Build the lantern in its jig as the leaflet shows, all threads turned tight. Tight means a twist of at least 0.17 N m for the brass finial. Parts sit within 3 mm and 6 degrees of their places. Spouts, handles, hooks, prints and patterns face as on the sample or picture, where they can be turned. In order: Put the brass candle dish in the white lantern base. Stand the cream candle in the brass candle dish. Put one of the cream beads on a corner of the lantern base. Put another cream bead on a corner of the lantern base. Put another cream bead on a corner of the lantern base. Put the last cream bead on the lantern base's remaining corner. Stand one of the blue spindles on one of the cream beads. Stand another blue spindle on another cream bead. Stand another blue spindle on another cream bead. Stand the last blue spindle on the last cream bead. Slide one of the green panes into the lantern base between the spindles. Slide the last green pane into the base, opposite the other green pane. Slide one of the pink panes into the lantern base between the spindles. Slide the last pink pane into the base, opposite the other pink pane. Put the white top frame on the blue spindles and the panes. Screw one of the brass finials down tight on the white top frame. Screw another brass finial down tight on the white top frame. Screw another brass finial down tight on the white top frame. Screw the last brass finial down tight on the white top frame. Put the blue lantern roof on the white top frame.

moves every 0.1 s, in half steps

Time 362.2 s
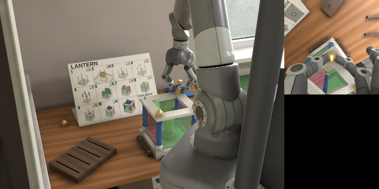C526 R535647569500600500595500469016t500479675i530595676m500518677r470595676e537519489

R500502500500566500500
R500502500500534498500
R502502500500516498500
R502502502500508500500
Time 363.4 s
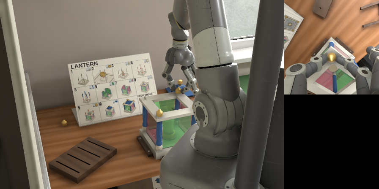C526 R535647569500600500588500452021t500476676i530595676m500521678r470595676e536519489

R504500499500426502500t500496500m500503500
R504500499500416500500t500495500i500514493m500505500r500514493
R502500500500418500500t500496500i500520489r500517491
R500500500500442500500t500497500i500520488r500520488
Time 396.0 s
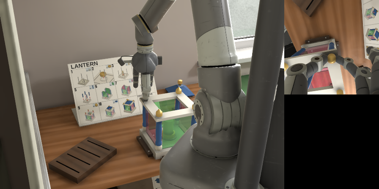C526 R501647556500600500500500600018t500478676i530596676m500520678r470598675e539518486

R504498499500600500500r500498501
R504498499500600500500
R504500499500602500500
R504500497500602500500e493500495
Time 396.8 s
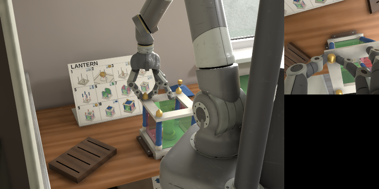C526 R501647556500600500599500512018t500478676i530595676m500519678r470596676e533518483

R504500497498600500500
R504500497500602500500
R501498496500602498500
R501498496500600498500
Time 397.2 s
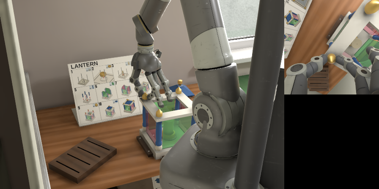C526 R501647556500600500579500439018t500478676i530595676m500519678r470596676e529518482

R501498496500600500500e493500493
R502498498500594500500
R502498498500558500500
R500498498500520500500
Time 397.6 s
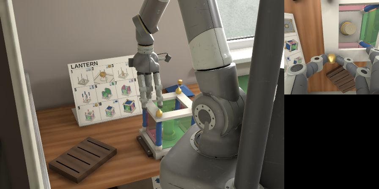C526 R501647555499600500527500404018t500478676i530595676m500519678r470596676e528518481

hold
hold
R502498498500496500500t500510496m500485494
R502498498500492500500t500504499m500495498
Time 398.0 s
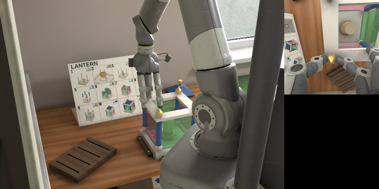C526 R501647555499600500528501404019t500478676i530595676m500519678r470596676e528518481

R502498498500486500500t500499500m500501500
R500498500500474500500t500498500m500502500
R500498500500444498500t500497500m500503500
R500500500500414500500t500496500m500504500
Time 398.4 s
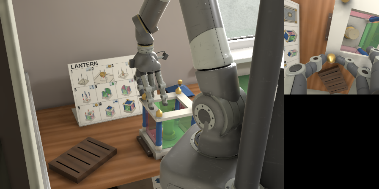C526 R501646555500600500557500418024t500475676i530595676m500522678r470596676e528518481

R500500500500400500500t500495499i500514492m500505500r500514492
R502500500500398500500t500497499i500519489r500517490
R500500500500398500500i500519488r500516490
R500500500500400500500i500517488r500515489
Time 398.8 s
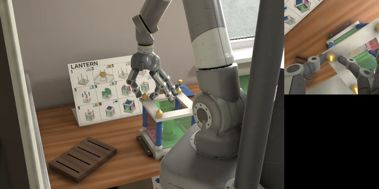C526 R501647555500600500598500481032t500471676i530613666m500526678r470613667e531518482

R500500500500400500500i500512491r500512490e520500508
R500500500500398500500i500508493r500510492
R500500500500398500500i500504497
R498500500500400500500i500502498
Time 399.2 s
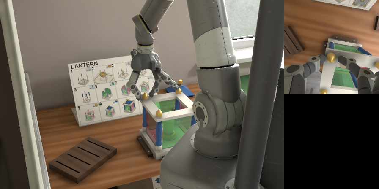C526 R501647555500600500583500556032t500471675i530624657m500526678r470624657e535518484

R500500500500400500500
R500500500500400500500
R500500500500398500500
R500500500500398500500
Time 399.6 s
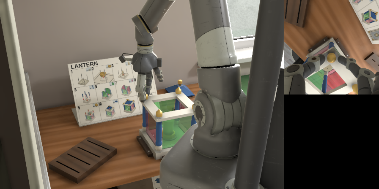C526 R501647555500600501520499598032t500471675i530624657m500526678r470624657e537518485

R502498500498400500500
R502498500500400500500
R500500500500400500500e520500510
R498500498500400500500
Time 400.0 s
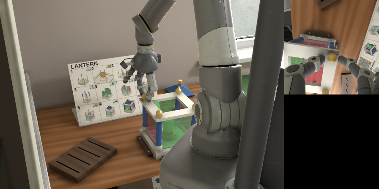C526 R501647555500600500446500584032t500471675i530624657m500526678r470624657e540518487

R500500500500400500500
R500500500500400500500
R500500500500398500500
R502500500500398500500
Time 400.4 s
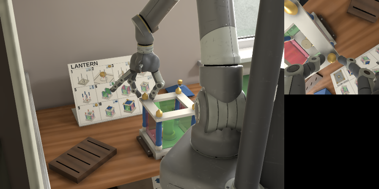C526 R501646555500600500405500532032t500471675i530624657m500526678r470624657e544518488

R502500500500400500500
R500500500500400500500
R500500500500398500500
R500500500500400500500e523504512
